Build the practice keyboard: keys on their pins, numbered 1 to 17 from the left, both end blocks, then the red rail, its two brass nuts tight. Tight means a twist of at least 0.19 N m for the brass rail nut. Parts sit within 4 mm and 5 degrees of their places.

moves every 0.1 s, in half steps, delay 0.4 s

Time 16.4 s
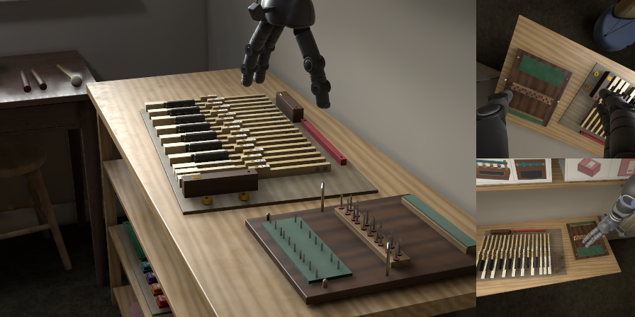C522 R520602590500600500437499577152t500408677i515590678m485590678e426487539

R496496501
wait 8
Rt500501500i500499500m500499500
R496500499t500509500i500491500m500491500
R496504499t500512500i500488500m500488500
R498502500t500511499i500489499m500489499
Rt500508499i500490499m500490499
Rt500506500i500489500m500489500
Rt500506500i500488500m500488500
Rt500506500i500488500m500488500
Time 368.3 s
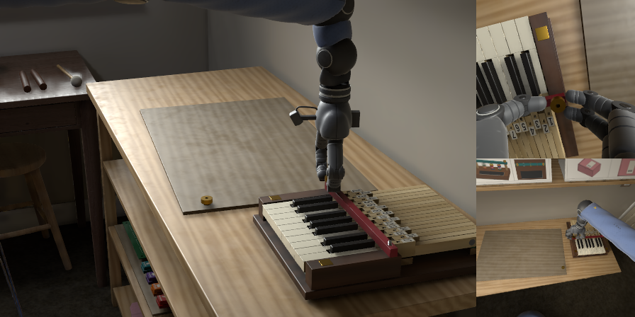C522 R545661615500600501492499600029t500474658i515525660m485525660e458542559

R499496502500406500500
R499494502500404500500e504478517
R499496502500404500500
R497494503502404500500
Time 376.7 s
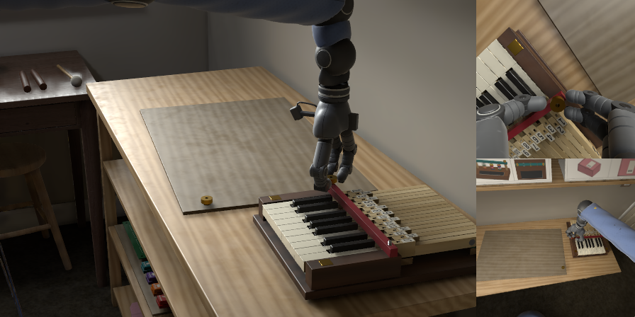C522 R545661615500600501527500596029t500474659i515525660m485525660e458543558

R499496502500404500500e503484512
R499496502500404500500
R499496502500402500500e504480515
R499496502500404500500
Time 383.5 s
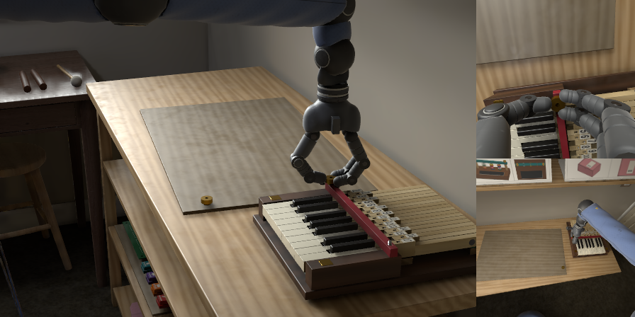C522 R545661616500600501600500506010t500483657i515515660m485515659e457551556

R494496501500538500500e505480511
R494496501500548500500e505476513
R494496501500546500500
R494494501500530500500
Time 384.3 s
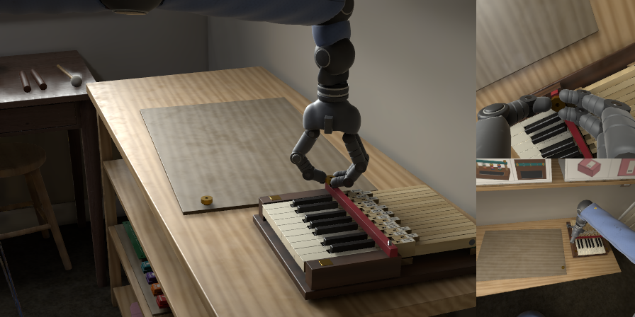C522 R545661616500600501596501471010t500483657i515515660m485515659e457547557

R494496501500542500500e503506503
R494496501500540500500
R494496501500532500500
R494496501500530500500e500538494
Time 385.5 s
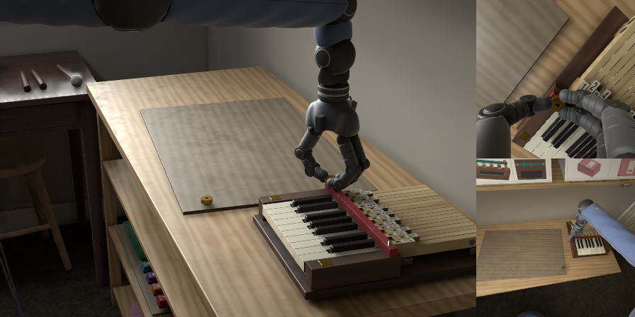C522 R545661616500600501577501436010t500483657i515515660m485515660e457553556

R494498500500446500500t500496499i500503499m500504499
R496498499500424500500t500495500i500506499m500507500
R498498500500412500500t500496501i500505499m500505500e504488509
R498496500500406500500i500504500
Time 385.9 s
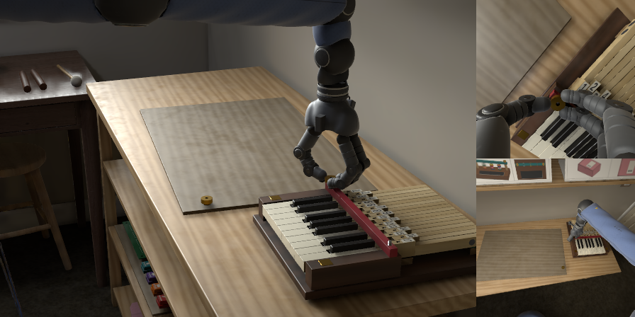C522 R545660616500600501583500444016t500480658i515519660m485518660e457551556

R498494500500406500500i500501500m500502501
R498498500500406500500e504488509
R498496500500404500500
R498494500500404500500
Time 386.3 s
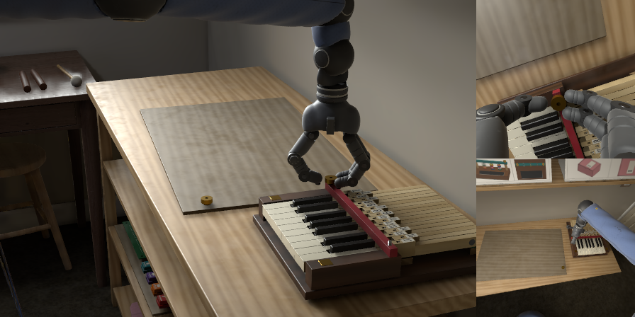C522 R544661615500600501600500495026t500475658i515524660m485523659e457549556

R498496500500408500500e505488511
R500496500502406500500
R500494500500406500500e505484513
R498496500500408500500
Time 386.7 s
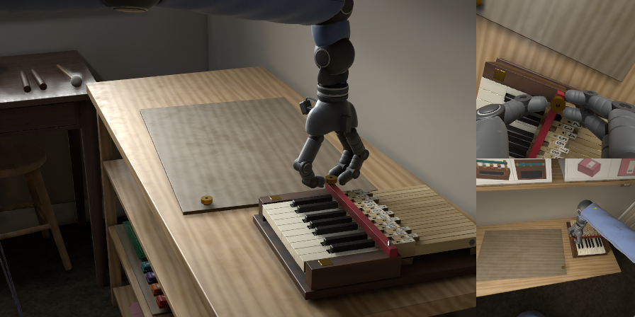C522 R544661615500600500577500563027t500475658i515525660m485524660e457545557

R499494502500408500500
R498498500500406500500e506484515
R500496502500404498500
R500494502500402498500
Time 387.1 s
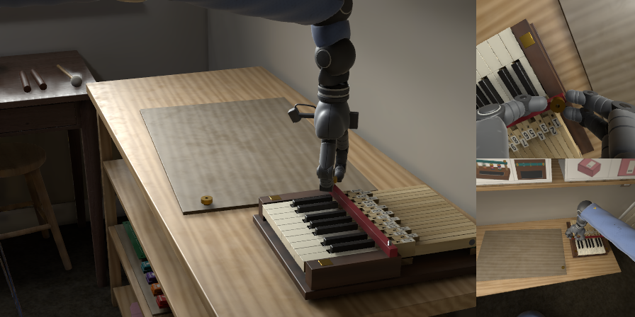C522 R545660615499600501507499600027t500475658i515525660m485524660e458541559

R499496502500402500500e507482519
R499496502500402500500
R499496504500402500500e505478519
R499494502500402500500
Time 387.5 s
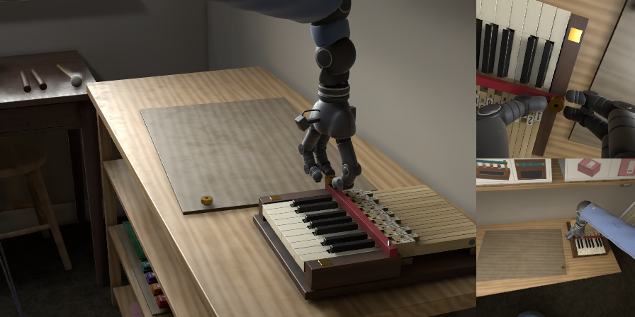C522 R545661615500600501446499584027t500475658i515525660m485524660e458537560

R497494503500402500500
R497496503500402498500e505478519
R497496503500402500500
R497494503500402500500
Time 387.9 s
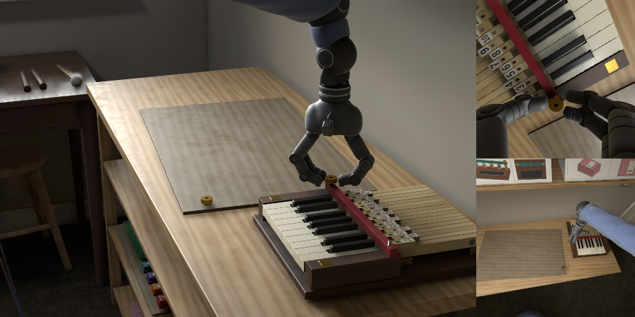C522 R545661616499600501403499523027t500475658i515525660m485524660e458532563

R497496503500402500500
R496496501500404500500
R496496501500406498500e504500507
R496496501500406500500e504512499
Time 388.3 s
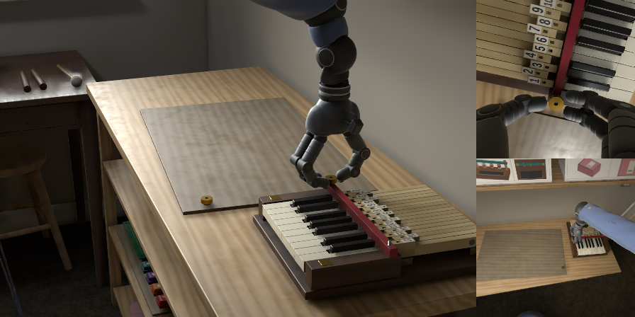C522 R545661616499600501413500450027t500475658i515525660m485524660e459526567

R496496501500406500500t500503500i500497500m500497500e504512501
R497496503500406500500t500503499i500498500m500498499e505508505
R496498501500406500500t500502500m500498500e505508503
R496496501500416500500t500502499i500499499m500498499e502518493
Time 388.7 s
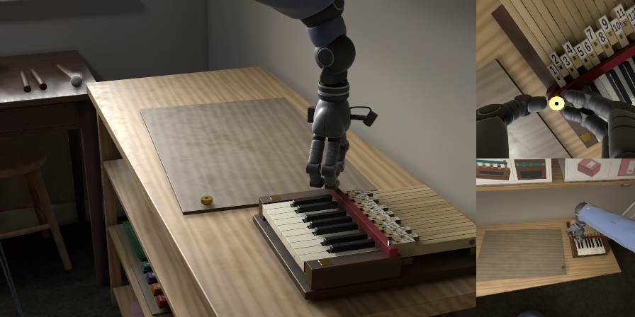C522 R545661616500600500470500405027t500475658i515525660m485524660e459521569

R494496501500430500500t500499501i500500501m500500501e504538484
R496498499500456500500t500501500i500498500m500498500e502534485
R498496499500484500500t500499501i500500501m500500501
Ri500499500
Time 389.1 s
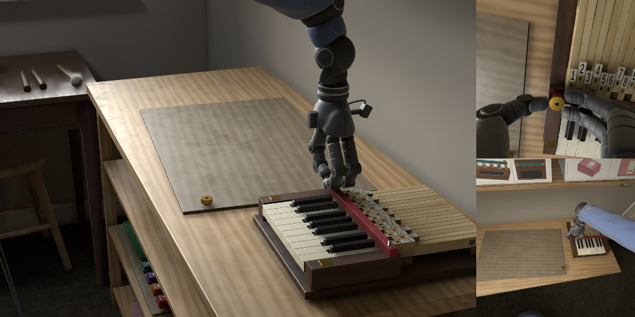C522 R545661616500600501540501408023t500477658i515523660m485522660e458522569

Ri500499500
Rt500501500m500498500
R498498500t500505500i500495500m500494500e504516499
Re505522497
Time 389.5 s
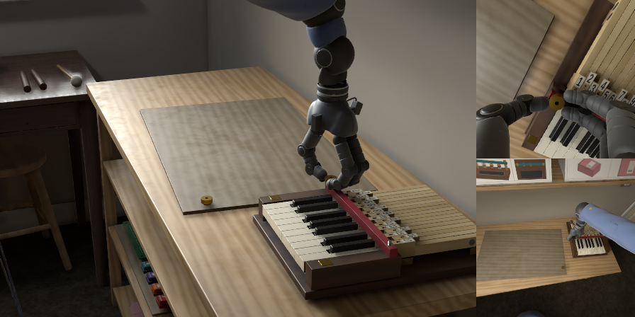C522 R544661616500600501563501423022t500478658i515522660m485521660e458526565

Rt500504500i500499500m500494499
Rt500502498i500498499m500498498
Rt500506496i500494497m500495497
Rt500510494i500491496m500492496
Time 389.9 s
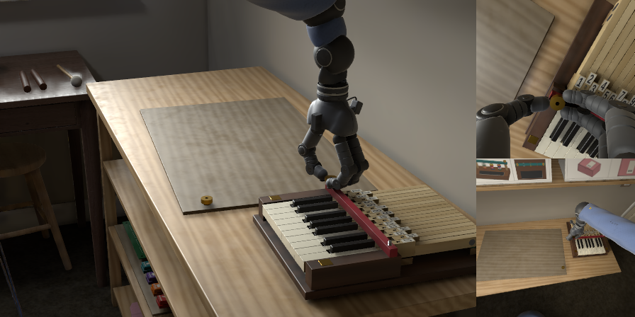C522 R545661616500600501563501422016t500480659i515520660m485518661e458527565

Rt500507496i500493497m500494497
Rt500509496i500492497m500493497e503520497
R499494502500502500500t500510495i500491496m500492496
Re506524499
R497496503500520500500t500512493i500490495m500491495e504534491
R499496502500546500500
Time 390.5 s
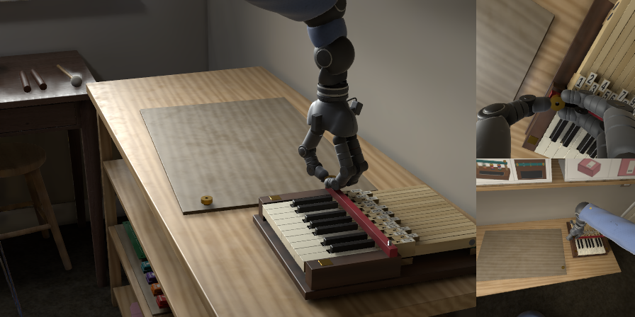C522 R545661616500600501563501422013t500481658i515518659m485515660e458529564

R499496502500570500500t500512493i500489495m500491496
R499494502500586500500
R498496500500584500500
R500496500500574500500
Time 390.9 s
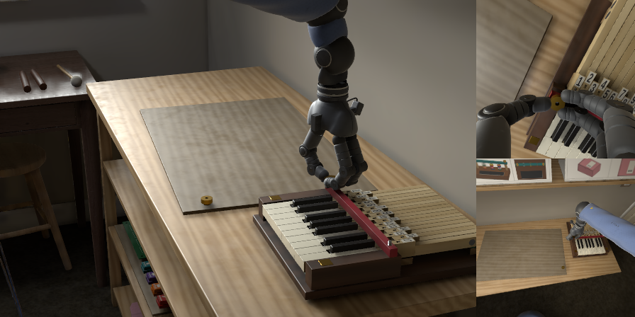C522 R545661616500600501554501416011t500482658i515518659m485513659e458534562

R500496500500548500500i500488495m500495498
R498496500500520500500
Ri500491496m500492497
hold
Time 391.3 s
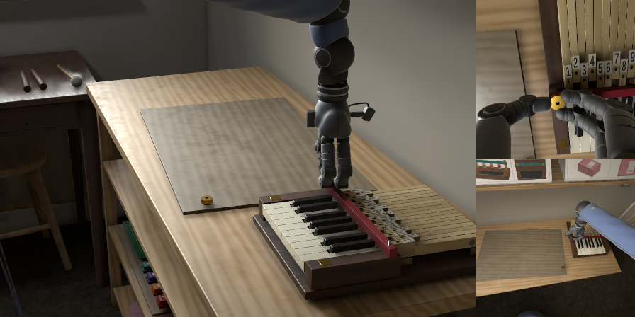C522 R545661616500600501503501400010t500482658i515518660m485512659e458538560

hold
R496496499500522500500
R496496499500544500500
R496498499500550500500
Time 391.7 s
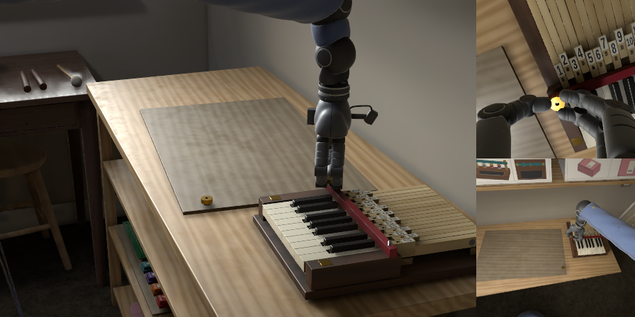C522 R545661616500600501482501402010t500482658i515515659m485514659e458540560

R496498499500548500500
R496498499500532500500
hold
hold
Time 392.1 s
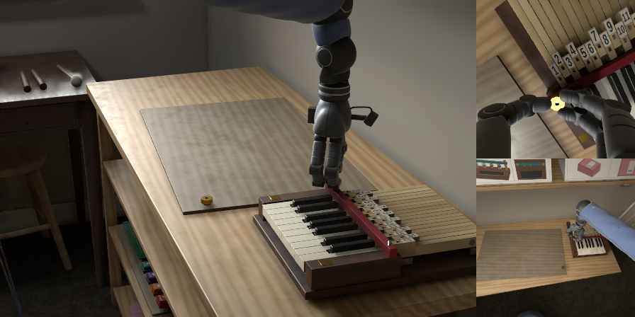C522 R545661616499600501462500407010t500482658i515515659m485514660e458541559

R496498501500522498500e503504503
R496498499500544498500
R496498499500552500500
R496498499500550500500
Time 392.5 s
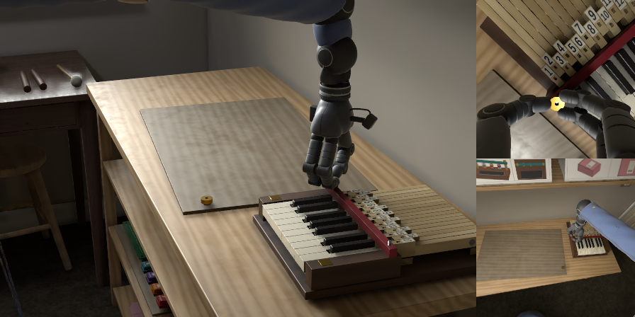C522 R545661616499600501446500416010t500482658i515515659m485514660e458542559

R494498500500532500500
hold
hold
R494498501500524498500
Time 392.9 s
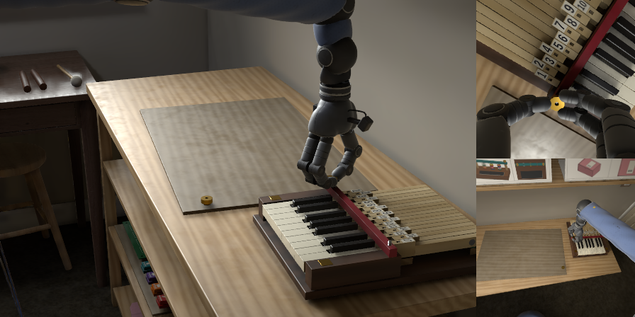C522 R546660616499600501424500435011t500481658i515515659m485514660e458543559

R494498500500544498500
R494498500500552500500
R494498501500550500500e502512501
R493498504500530498500t500514493i500496497m500489495
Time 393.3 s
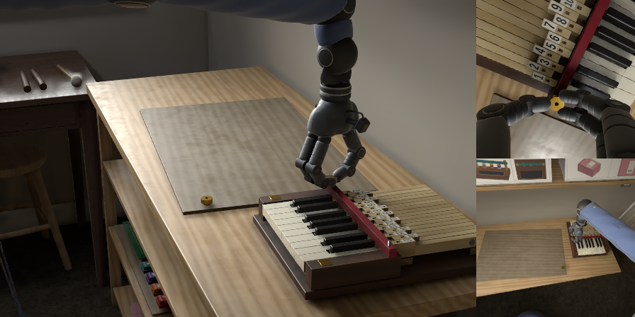C522 R546660616499600501417500444011t500481658i515514659m485514660e458544559

hold
hold
Rt500511494i500498498m500492496
Rt500504499i500499500m500497499
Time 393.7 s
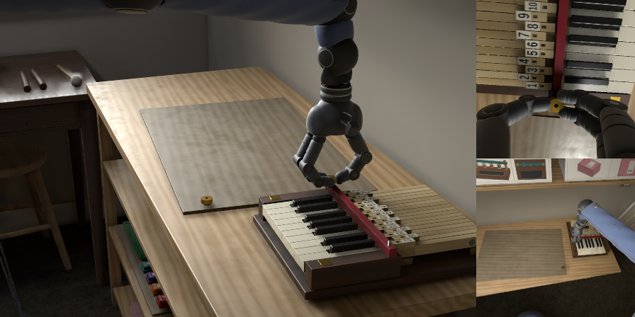C522 R546661615499600501403500475010t500481658i515511658m485515660e458546558

Rt500499500i500499500m500501500
Rt500498500i500501500m500502500
Rt500497499i500502499m500504500
R497498503500500500500t500497500i500504500m500505500
Rt500494501i500510501m500507500
Rt500495500i500510501
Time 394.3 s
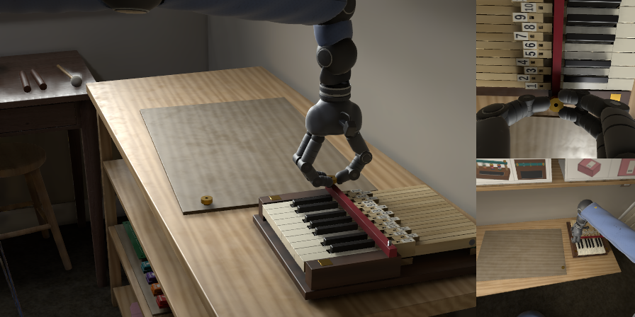C522 R546660615500600501403500477013t500479659i515513659m485516661e458546557

Rt500499500i500506501
Rt500502499
hold
Rt500501500
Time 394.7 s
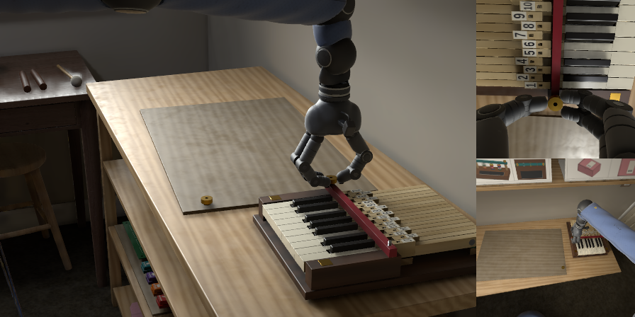C522 R545661616500600501403500477023t500475659i515518659m485521661e458546557

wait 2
R497484503
R491472504
R473468507e493472496
R451474511500496500500e484466486
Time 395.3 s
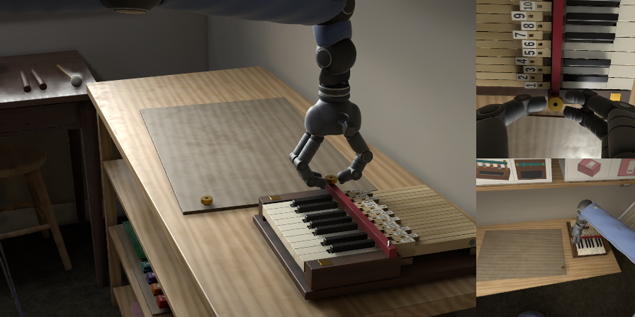C522 R545661616500600501403500477028t500474659i515524660m485524661e458546557

R426486517500480500500e476484469
R404504521500462500500e471500460
R391516524500448500500
R385524526500438502500
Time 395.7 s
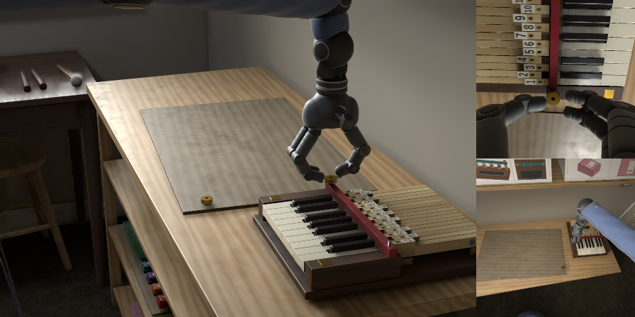C522 R542656617500600501403500477028t500474659i515524660m485524661e455540555

R383528526500434502500
R383530526500436502500
R389528525500446502500e482512478
R398524522500458502500e485512483
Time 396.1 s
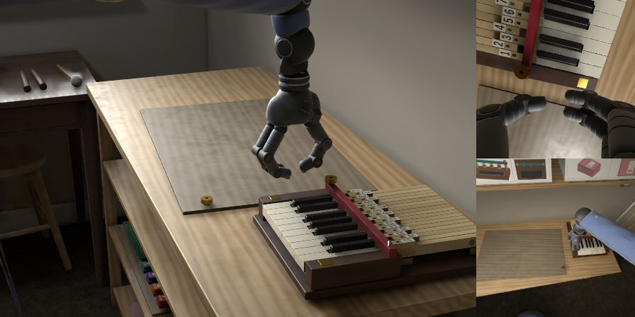C522 R524657621501600501412501453028t500474659i515524660m485524661e449540547

R418518519500476502500e487524481
R436518515500490502500
R459514510
R475514506
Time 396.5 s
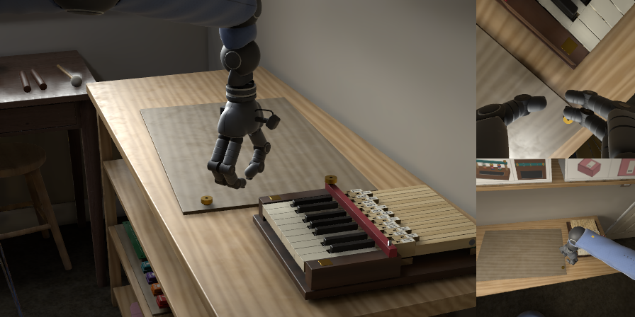C522 R498664626501600501443501418028t500474659i515524660m485524661e443543539

R486508503
R494504501
hold
hold
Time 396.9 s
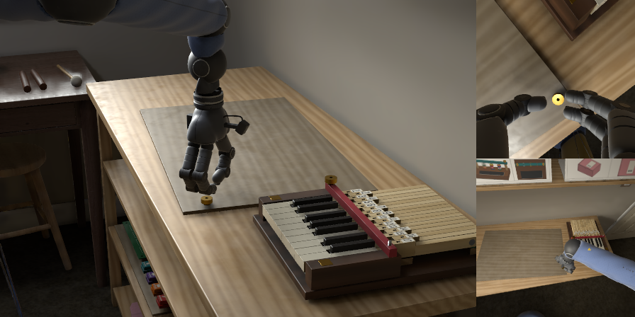C522 R483669629500600501452501412028t500474659i515524660m485524661e442547537

hold
hold
hold
hold
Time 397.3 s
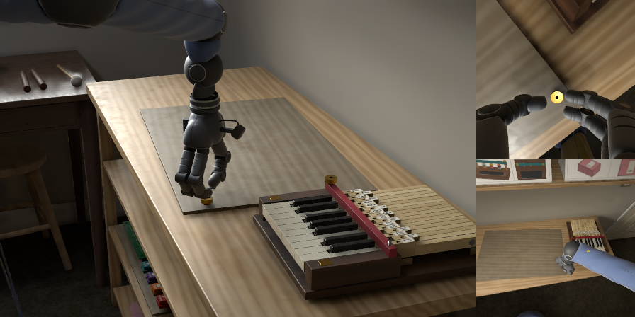C522 R483670629500600501452501412028t500474659i515524660m485524661e442547537

R496500501
R496506501
R496512501500498500500
R499518502500496500500
R497520503
R496518501
R496512501
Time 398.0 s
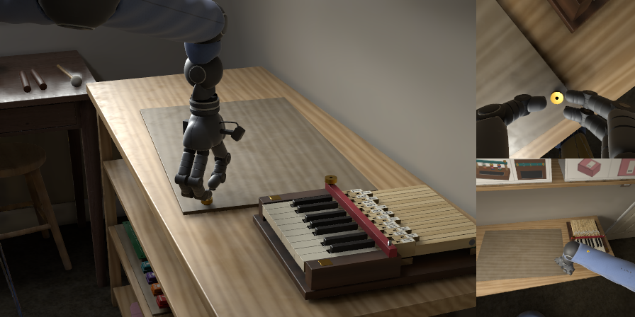C522 R482671629500600501452501412028t500474659i515524660m485524661e442548537

R496508501
hold
hold
Rt500504500i500496500m500496500
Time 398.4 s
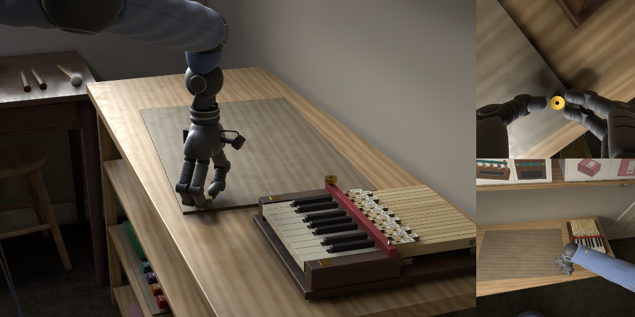C522 R482676629500600501454500411028t500474659i515524660m485524661e443550537

Rt500505500i500495500m500495500
Ri500495500m500495500
Rt500503500i500495500m500495500
Rt500503500i500495500m500495500
Rt500498500i500501500m500495500
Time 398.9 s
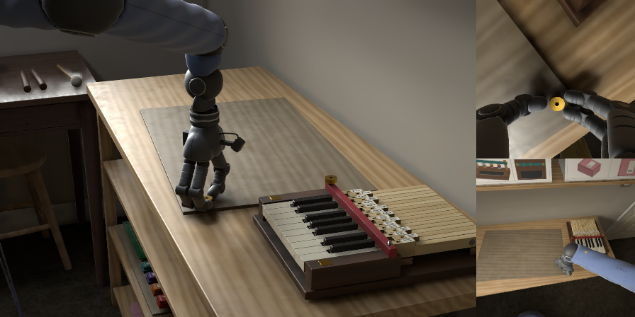C522 R482677629500600501454501411024t500476659i515522660m485522660e443550538

Rt500499500i500499500m500499500
Rt500503498i500497499m500499499
Rt500507497i500494498m500497498
Rt500509496i500492497m500495497
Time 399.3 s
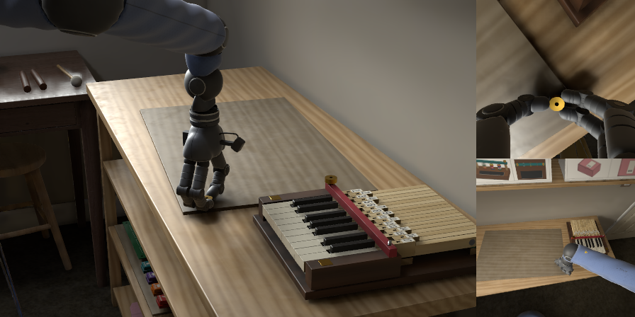C522 R482677629500600501454501411016t500479659i515518660m485517660e443550537

hold
Rt500508497i500491497m500494498
hold
hold
